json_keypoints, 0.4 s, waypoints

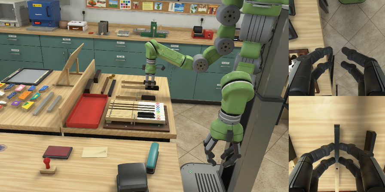R 484 -225 61, 0 0 -100, 1 100 0, 4, tips 19 -9 146, 18 11 145, -18 10 146, -18 -10 146. L 264 584 172, 0 0 -100, -100 10 0, 18, tips 19 17 147, 18 -17 146, -18 -17 146, -18 17 146. Base. Camera 519 1176 677, 0 -90 -45, -100 -2 6
{"right": {"points": [483.5, -224.3, 181.1, 483.4, -236.6, 61.2, 483.8, -212.6, 61.1], "thumb": [18.7, -9.4, 145.9], "index": [18.4, 10.6, 145.4], "middle": [-18.4, 9.8, 146.2], "ring": [-18.4, -10.4, 145.7]}, "left": {"points": [264.7, 584.2, 292.1, 245.4, 586.0, 172.2, 283.6, 582.3, 172.1], "thumb": [18.6, 17.2, 146.5], "index": [18.4, -17.2, 146.3], "middle": [-18.4, -17.4, 146.3], "ring": [-18.4, 17.3, 146.1]}, "base": [0.0, 0.0, 0.000]}

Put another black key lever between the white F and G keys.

{"right": {"points": [499.6, -86.1, 256.7, 499.3, -96.0, 136.7, 499.2, -76.0, 136.8], "thumb": [18.6, 6.3, 137.8], "index": [18.4, -12.2, 134.1], "middle": [-18.4, -14.0, 133.8], "ring": [-18.4, 12.6, 133.5]}, "left": {"points": [264.3, 585.0, 291.7, 245.1, 586.8, 171.7, 283.3, 583.2, 171.6], "thumb": [18.6, 17.6, 146.5], "index": [18.4, -17.7, 146.2], "middle": [-18.4, -17.4, 146.2], "ring": [-18.4, 18.1, 146.3]}, "base": [0.0, 0.1, 0.000]}
